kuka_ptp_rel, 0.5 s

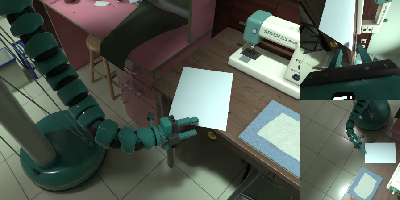R joints 98 12 -2 8 85 -23 -32, 336 -795 765, 90 -41 -15, 22 13 97, 50. Torso joints 678. Camera -72 -1095 1488, 40 52 -75, 72 -68 -9

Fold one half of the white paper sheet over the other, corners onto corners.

PTP_REL {A1 -1.34, A2 -0.98, A3 -0.49, A4 1.24, A5 -1.27, A6 0.56, A7 2.32}
